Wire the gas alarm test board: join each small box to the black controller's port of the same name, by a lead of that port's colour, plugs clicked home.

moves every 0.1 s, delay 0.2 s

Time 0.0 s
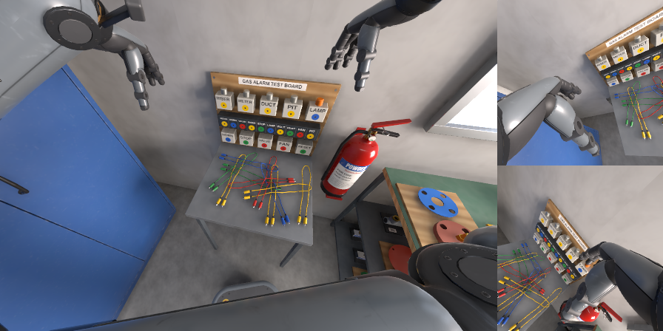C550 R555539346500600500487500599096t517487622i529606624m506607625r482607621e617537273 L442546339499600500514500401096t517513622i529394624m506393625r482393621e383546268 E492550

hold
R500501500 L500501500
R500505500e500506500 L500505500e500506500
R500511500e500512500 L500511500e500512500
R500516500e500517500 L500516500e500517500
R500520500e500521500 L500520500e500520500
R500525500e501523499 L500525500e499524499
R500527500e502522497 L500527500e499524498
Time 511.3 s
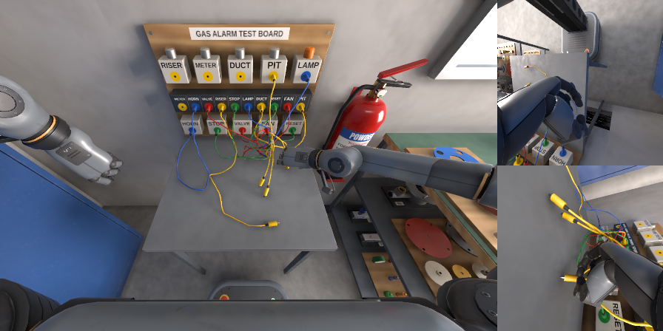C550 R539622353502575566402488517000t517539608i524551609m506544575r487540566e621553265 L408582315470572563436436543006t518470608i525438609m506456575r487460567e379524219 E500550

R500498492t500505499
Rt500506499
R500500500t501504497i500497497
Rt502508495i499492494m500500498r500500498
Rt503514491i499487490m500500497r500500497
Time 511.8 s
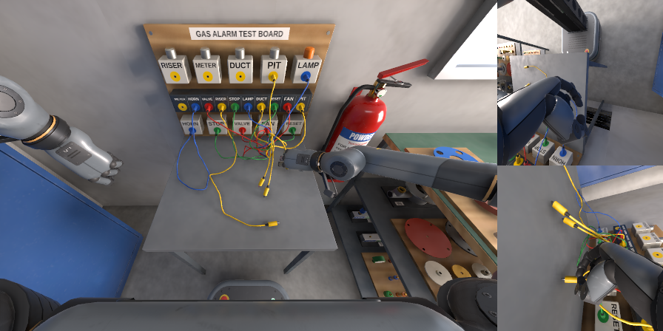C550 R539621350502575566402488517000t516541609i524551610m506544575r487540566e621551264 L408582315470572563436436543006t518470608i525438609m506456575r487460567e379524219 E500550

Rt504516490i499484489
Ri499485489m500500497r500500497
Rm500500497r500500497
Rt505514492m500500497
Ri499487490m500500497r500500497
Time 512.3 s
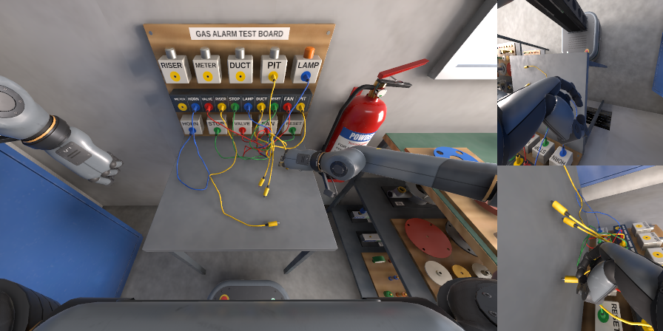C550 R539621350502575566402488517000t515543607i524548608m506544570r487540562e621551263 L408582315470572563436436543006t518470608i525438609m506456575r487460567e379524219 E500550

Rm500500497
Rm500500497r500501497
Rm500500497
Rm500500497r500501498
Rm500501498r500501498
hold
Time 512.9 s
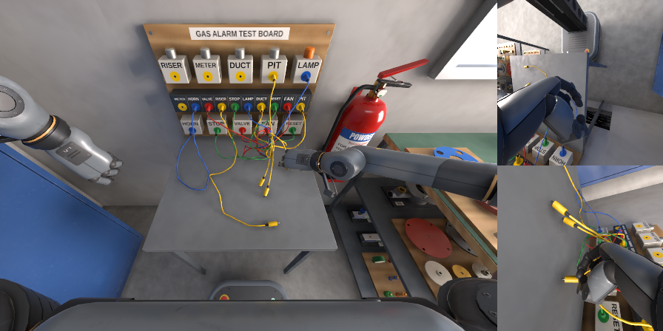C550 R539621350502575566402488517000t514544606i524548608m506544565r487541558e621551263 L408582315470572563436436543006t518470608i525438609m506456575r487460567e379524219 E500550

Rm500501499r500501499
hold
hold
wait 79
R498499498501497501500
R500499499502495503500t504506496i499495495m500499503r500499503e505522486
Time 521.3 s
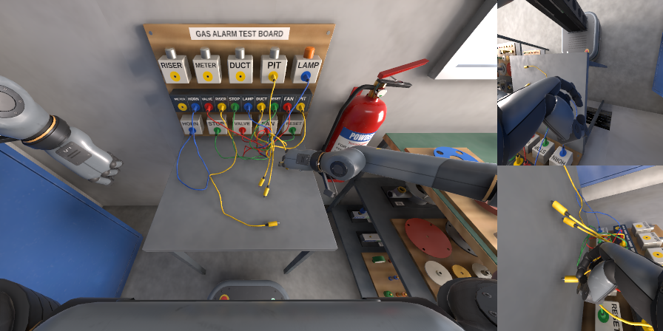C550 R539621350502575566402488517000t514544606i524548608m506545563r486543556e621551263 L408582315470572563436436543006t518470608i525438609m506456575r487460567e379524219 E500550

R503500500503495504500t503493500i501508499m500500506r500497506
R504499500504494504500t502485502i502515501m500499510r500499506
R503499499504492505500t501485503i501514501m500500509r500499506
R504498498505490506500t501490501r500500506
R505498498506489506500
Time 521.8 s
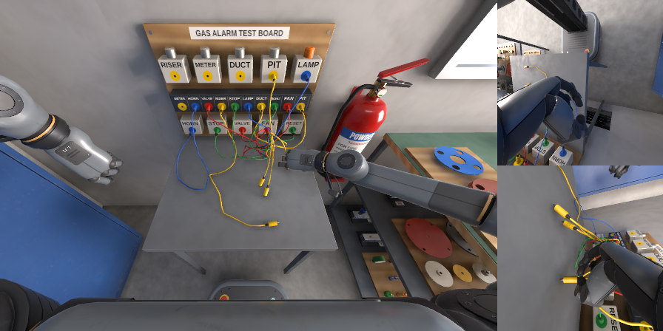C550 R539620349489572568402481504003t517532608i525561608m506544572r487541563e623568253 L408582315470572563436436543006t518470608i525438609m506456575r487460567e379524219 E500550

R504499499506489506500m500500501r500500502
R503499499506489506500
R503499499505489507500
R503498499505490507500
R503498499505490506500
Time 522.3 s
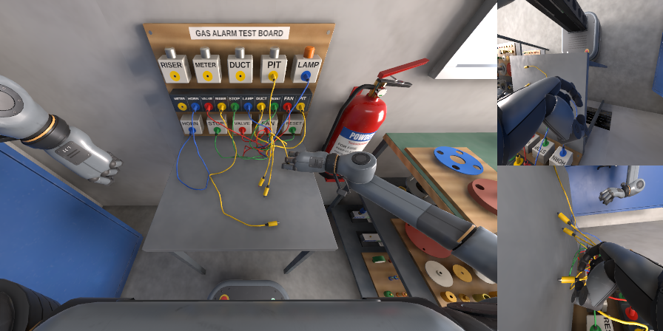C550 R541619348466562570406470481009t518528608i526564609m506544575r487540567e619585245 L408582315470572563436436543006t518470608i525438609m506456575r487460567e379524219 E500550

R503499498505489506500
R502499499505490506500
R501500500
hold
hold
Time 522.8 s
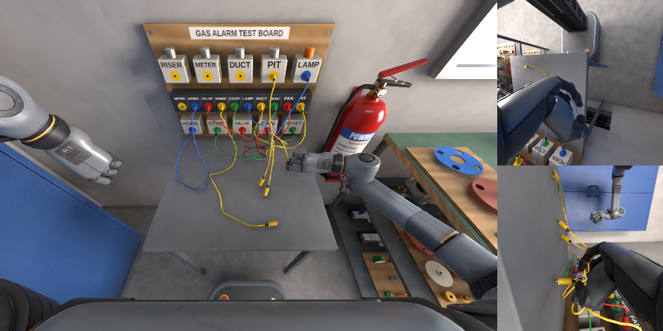C550 R541618348448552568415463463009t518528608i526564609m506544575r487540567e615591245 L408582315470572563436436543006t518470608i525438609m506456575r487460567e379524219 E500550

R495505505500499499500
R491510510
R491508511
R493504509
R496502507
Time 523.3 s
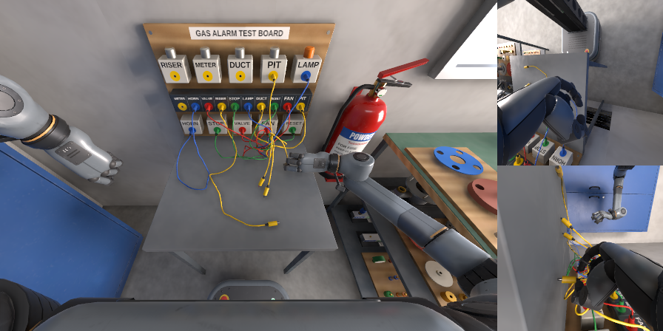C550 R538621351448553567415464462009t518528608i526564609m506544575r487540567e613593249 L408582315470572563436436543006t518470608i525438609m506456575r487460567e379524219 E500550

R497501504
R498501502
hold
hold
hold
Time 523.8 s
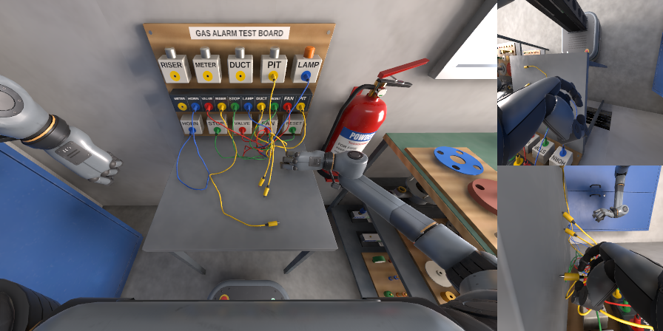C550 R537622353448553567415464463009t518528608i526564609m506544575r487540567e611594252 L408582315470572563436436543006t518470608i525438609m506456575r487460567e379524219 E500550

R500499500t500501500i500499500
R501498500t500505498i499496498m500500498r500500498
Rt500505500i500495500m500499500r500499500
Rm500499500r500500501
Ri500497501m500500501r500500501
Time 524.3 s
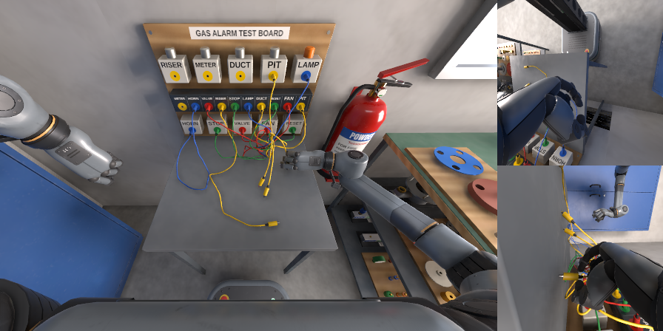C550 R537621353448553568414464463004t518532607i525561608m506544574r487540566e612594252 L408582315470572563436436543006t518470608i525438609m506456575r487460567e379524219 E500550

Rt500501500i500496500
Rt500502500i500495500
Rt500503500i500495500
Rt500504500i500498500
Rt501503498i500497498m500500499
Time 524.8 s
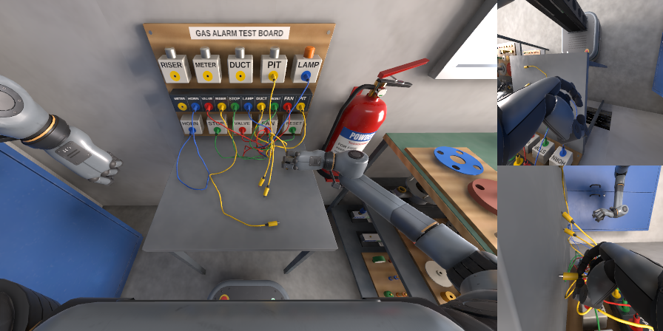C550 R537621353448553568415464463000t517534608i525556609m506544575r487540567e612594252 L408582315470572563436436543006t518470608i525438609m506456575r487460567e379524219 E500550

Rt501508495i499492494m500500497r500500497
Rt502511493i499489492
Rt502511495i499488493m500500497r500500497
R500499500m500500497r500500497
R502494497i499490495m500500497r500500497
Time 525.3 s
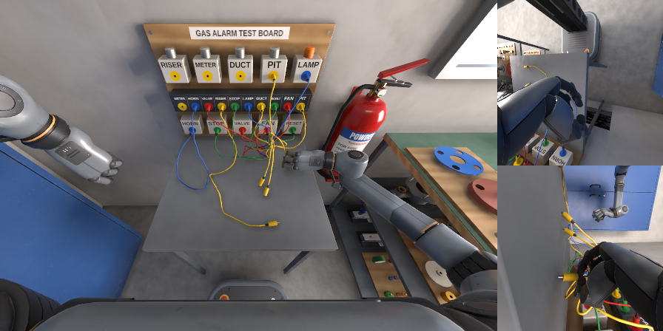C550 R537621353448553568414464463000t517538606i524553607m506544572r487540564e612594252 L408582315470572563436436543006t518470608i525438609m506456575r487460567e379524219 E500550

R504490495t502508497i499492496m500500497r500500497
R503492496t502505499i500495498m500500497r500500497
R501497498t501503500i500497499m500500497
Rr500501499
hold
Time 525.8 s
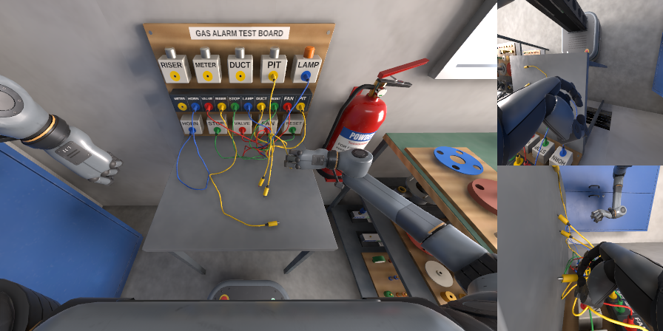C550 R538618352448553568414464463000t516537607i524552609m506544567r487540559e613592251 L408582315470572563436436543006t518470608i525438609m506456575r487460567e379524219 E500550

Rm500500501r500501501
R503497496496499499500
R506495492491497497500
R508494490488496496500
R508494489487496495500
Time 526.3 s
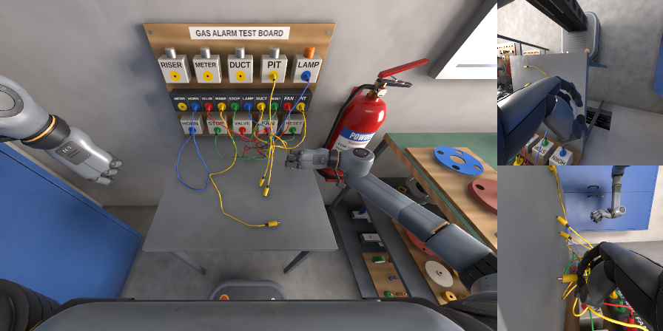C550 R539617350448558563414463463000t516537607i524552609m506544567r487541560e615589251 L408582315470572563436436543006t518470608i525438609m506456575r487460567e379524219 E500550

R509493489486496495500
R509493488485496495500
R509493488485496495500
R510493487485496495500
R511493486484495495500
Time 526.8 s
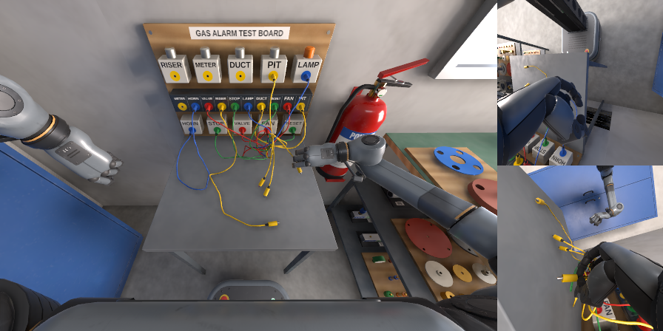C550 R544614343451576541414462467000t516537607i524552609m506544568r487541560e620577255 L408582315470572563437436543006t518470608i525438609m506456575r487460567e379524219 E500550

R511492486484495495500
R511492487485496494500
R511493487485496494500
R511494487486496495500
R510494487487496496500
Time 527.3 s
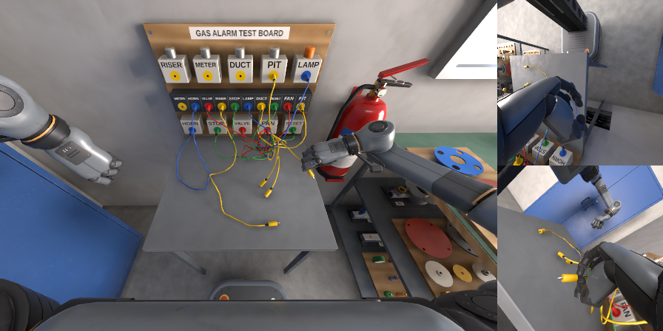C550 R551610334457589513412462472000t516538607i524553609m506544568r487541560e621568259 L408582315470572563436436543006t518470608i525438609m506456575r487460567e379524219 E500550

R510494488487496496500
R509495489489496497500
R508496490493498498500
R508495491
R505497494
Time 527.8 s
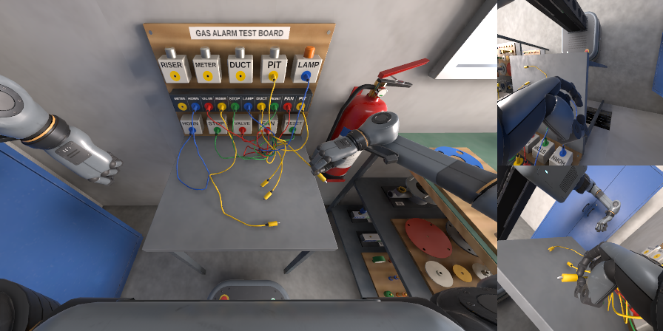C550 R556608327463592492411462475000t516538607i524553609m506544568r487541560e621564260 L408582315470572563436436543006t518470608i525438609m506456575r487460567e379524219 E500550

R501499497500499500500
R500500499
hold
hold
hold
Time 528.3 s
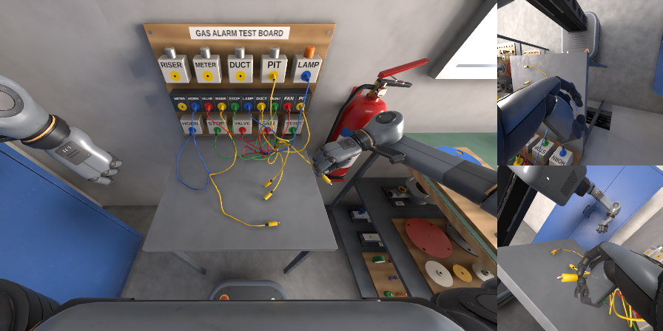C550 R557607326463592491411462474000t516538607i524553609m506544568r487541560e622563259 L408582315470572563436436543006t518470608i525438609m506456575r487460567e379524219 E500550

R502499495499502498500
R503499490499504496500
R504498486499505496500i500496498m500500501r500500501
R504497485499506495500
R504497484499506495500
R504497484499506495500m500500501r500500501
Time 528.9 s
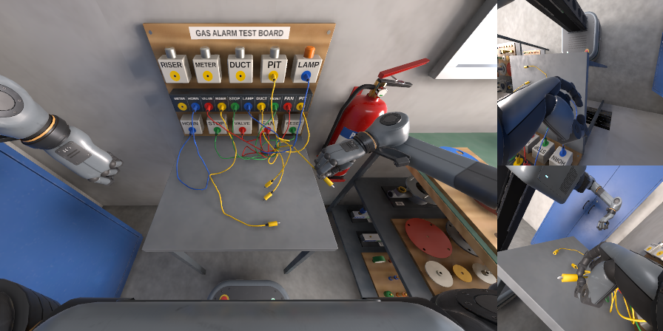C550 R558606321468594492408467480000t516538607i524553609m506544568r487541561e625557253 L408582315470572563436436543006t518470608i525438609m506456575r487460567e379524219 E500550

R504498483499506494500t502504498m500500502
R504497483498506494500r500499501
R504497483498506495500
R504497484499506495500
R503497485499505495500r500500501
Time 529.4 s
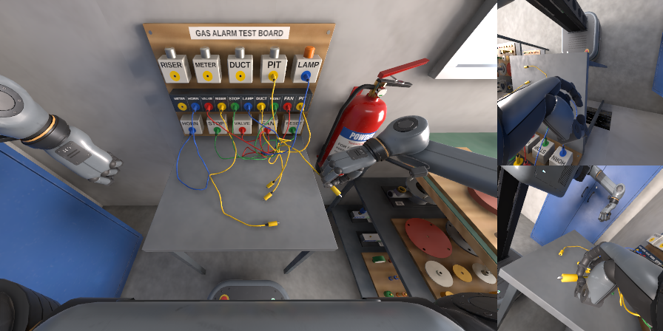C550 R561605313477597493403477492000t516538607i524552609m506544570r487541562e626543243 L408582315470572563436436543006t518470608i525438609m506456575r487460567e379524219 E500550

R503497485499505496500
R503498486499503498500
R502498488500502499500
R501499493500501499500
R501500497
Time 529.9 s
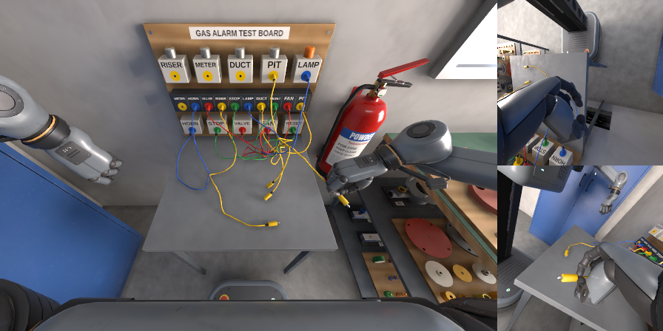C550 R562603305484598493401484500000t516538607i524552609m506544570r487541563e623527237 L408582315470572563436436543006t518470608i525438609m506456575r487460567e379524219 E500550

hold
hold
L513499501500502498500t499502500i500498500
L527498502500503496500
L538503503499506493500
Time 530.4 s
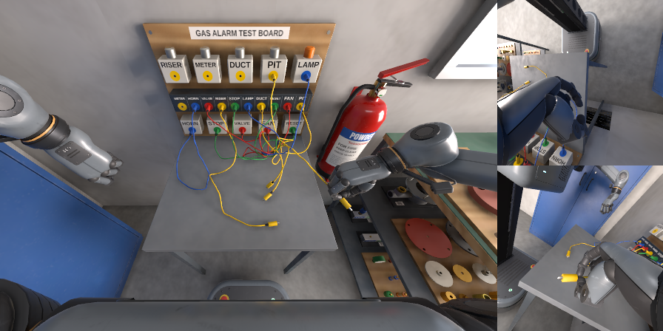C550 R563603303485599493401485501000t516538607i524552609m506544570r487541563e623526236 L408582315471572563436436544006t518470608i525438609m506456575r487460567e378524220 E500550

L545509504498509490500
L550513505498511486500
L553515505498512484500
L554516505497512483500
L555517505496512482500
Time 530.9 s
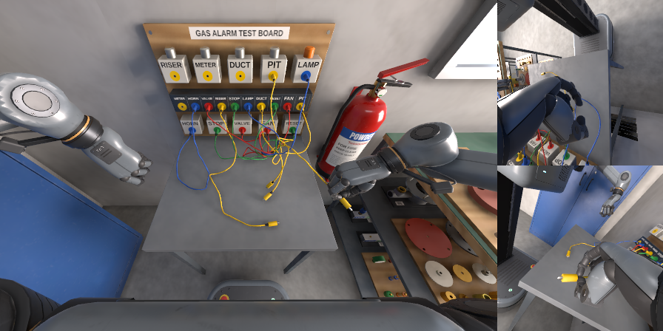C550 R563603303485599493401485501000t516538607i524552609m506544570r487541563e623526236 L433586317494577563433450555009t517472608i526436609m506456575r487460567e376526232 E500550

L554519505495510482500
L554519505495509482500
L555519506495507483500e506515544
L555519506494506484500
L556520506493505485500
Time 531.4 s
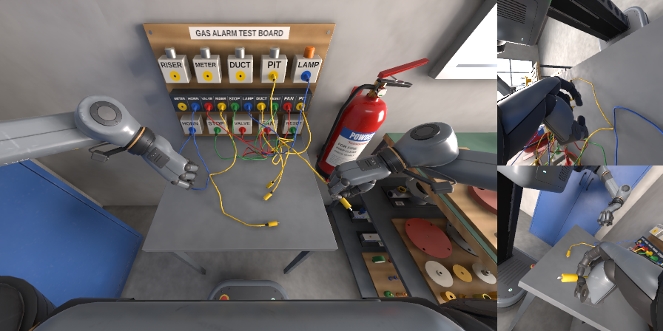C550 R563603303485599493401485501000t516538607i524552609m506544570r487541563e623526236 L464595319531578554433478571009t517472608i526436609m506456575r487460567e377533255 E500550

L555521505493504486500
L555520505494503488500
L551518505495502491500
L546516504496502493500
L539514503497501495500
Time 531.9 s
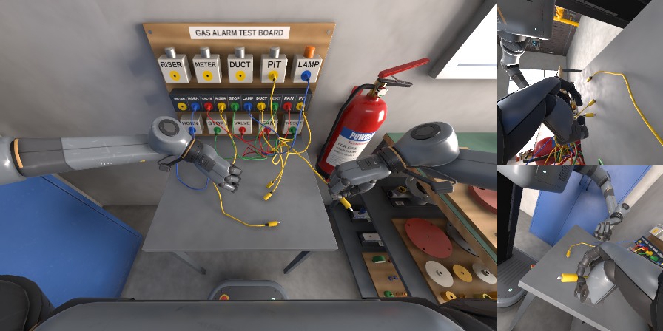C550 R563603303485599493401485501000t517538607i524552609m506544570r487541563e623526236 L495606322554574540437504578009t517472608i526436609m506456575r487460567e387548280 E500550

L532512502
L526510503500500499500
L521509505
L518509507
L514508507
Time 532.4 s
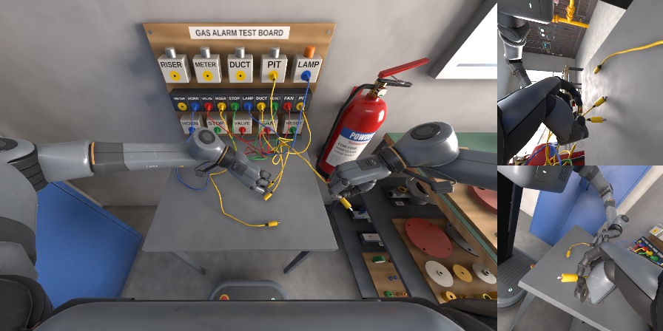C550 R563603303485599493401485501000t517538607i524552609m506544570r487541563e623526236 L513612324559572536439511578009t517472608i526436609m506456575r487460567e398556291 E500550

L510506505
L505503502
hold
hold
L505507503501500499500t500499500i500501500
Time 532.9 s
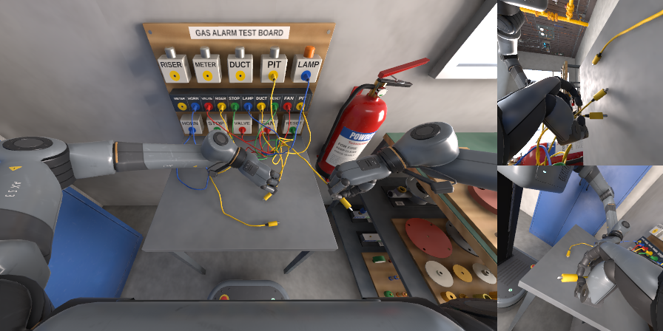C550 R563603303485599493401485501000t517538607i524552609m506544570r487541563e623526236 L519616326559572536439511578009t517472608i526436609m506456575r487460567e403559294 E500550

L510513506502501498500
L511511506
L509506505
L506503503
L504502502
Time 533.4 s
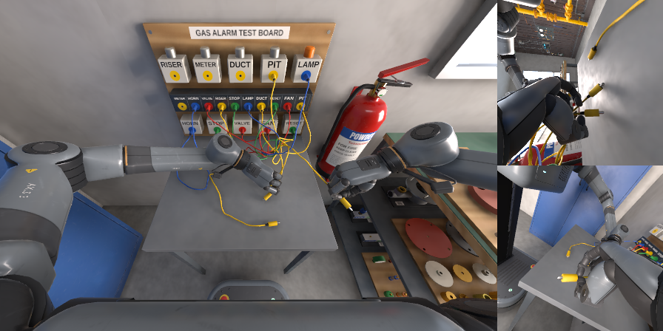C550 R563603303485599493401485501000t517538607i524552609m506544570r487541563e623526236 L523620329561571536440511579008t517471608i525437609m506456575r487460567e407563296 E500550

L503501501
hold
L500500500
hold
hold
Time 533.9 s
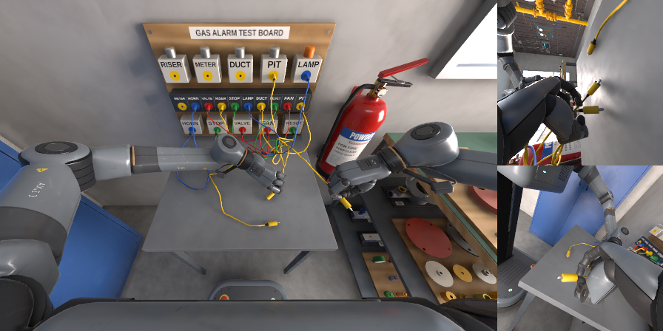C550 R563603303485599493401485501000t517538607i524552609m506544570r487541563e623526236 L525620330561571537440511579008t517471608i525437609m506456575r487460567e408564296 E500550

L499501499t501500499i500501499
L498502499t501497498i500504498m500500499r500500499
Lt500500499i500501499m500500501r500499500
Lt500497499i500503499m500500499r500500499
Lt500501501i500498501m500500501r500500501
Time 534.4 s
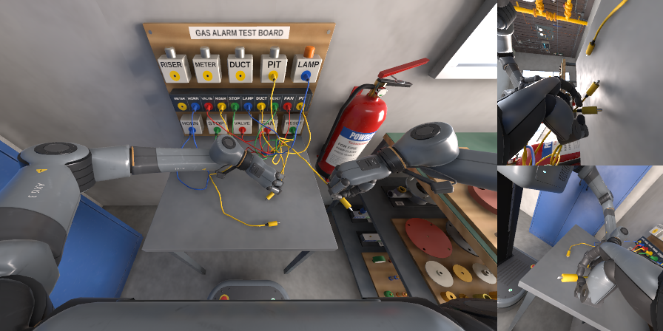C550 R563603303485599493401485501000t517538607i524552609m506544570r487541563e623526236 L524621330561570537440511579005t518469607i525439608m506456574r487460566e408564296 E500550

hold
Lt500501501
hold
hold
Lt500498500i500500501
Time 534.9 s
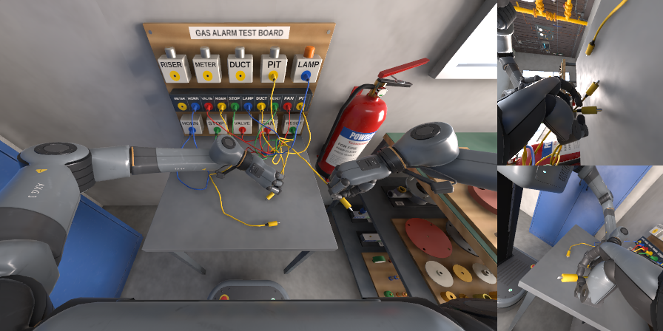C550 R563603303485599493401485501000t517538607i524552609m506544570r487541563e623526236 L524621330561570537440511579006t518470608i525437608m506456575r487460567e408564296 E500550

L500500499t500494500i500504501
hold
Li500505500
Lt500498500i500506500
Lt500498500i500506500
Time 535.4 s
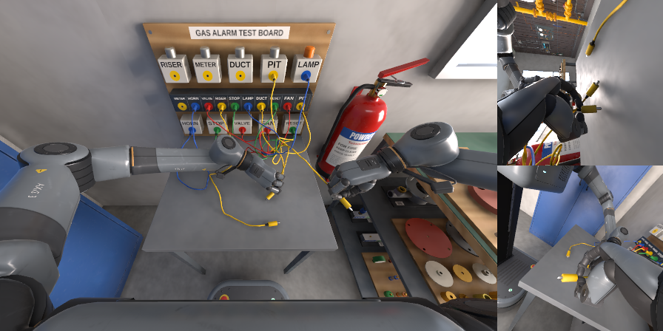C550 R563603303485599493401485501000t517538607i524552609m506544570r487541563e623526236 L524621329561570537440511579000t518465608i525441609m506456575r487460567e408564296 E500550

Lt500499499i500504498m500500499
Lt501494497i500507496m500500497r500500497
Lt501492496i499507495
L498495499m500500497r500500497
L495489497m500500497r500500497
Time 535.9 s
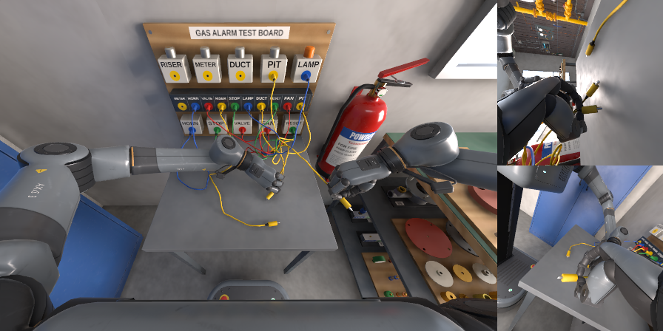C550 R563603303485599493401485501000t517538607i524552609m506544570r487541563e623526236 L524621329561570537440511579000t517463607i525446608m506456573r487460565e408564296 E500550

L495489497m500500497r500500497
Lm500500497r500500497
L500499500m500500497r500500497
hold
Lm500500497r500499497
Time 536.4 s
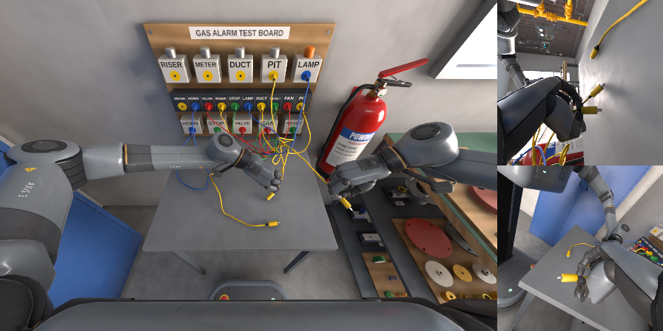C550 R563603303485599493401485501000t517538607i524552609m506544570r487541563e623526236 L522618328561570537440511579000t517462607i525446608m506456569r487460561e406562295 E500550

L502504501
L505511502m500500497
L505510501t502496498i500504498m500500499r500500501
L502504501t501501499i500499499m500500504r500501504
Lt501505501i501494501m500502508r500500507
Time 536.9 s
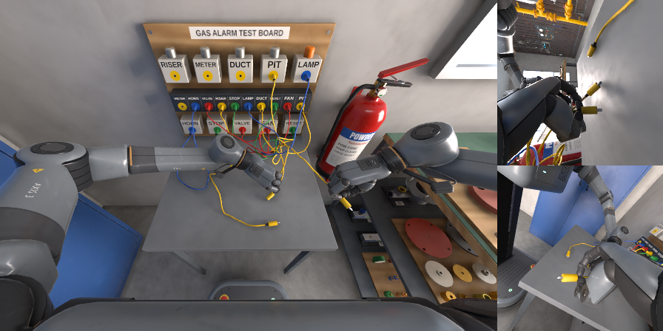C550 R563603303485599493401485501000t517538607i524552609m506544570r487541563e623526236 L524621329561571537440511579000t517462607i525446608m506456565r487459558e407564296 E500550

Lt501506501i501493501m500501508r500500507
Lt500506501i500493501m500499506r500500505
Lt500503500i500497500
hold
hold
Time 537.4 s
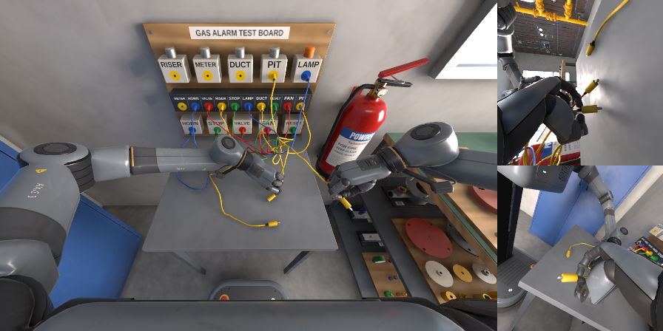C550 R563603303485599493401485501000t517538607i524552609m506544570r487541563e623526236 L524621329561571537440511579005t517469608i525438609m506456574r487460566e408564296 E500550

hold
L498499499
hold
hold
hold
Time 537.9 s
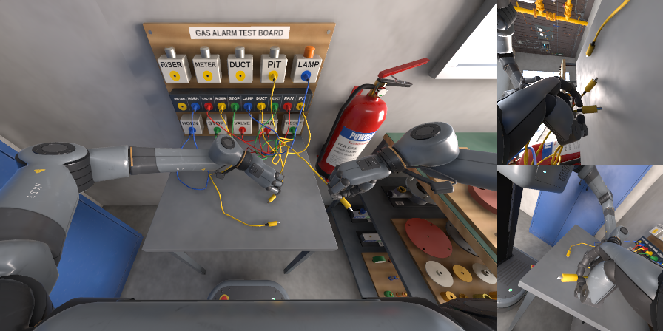C550 R563603303485599493401485501000t517538607i524552609m506544570r487541563e623526236 L523621329561570537440511579005t517469607i525438609m506456575r487460566e407564296 E500550

L500500499
L499499498t500496500i500503500
Lt500494500i500505500
hold
Li500505500
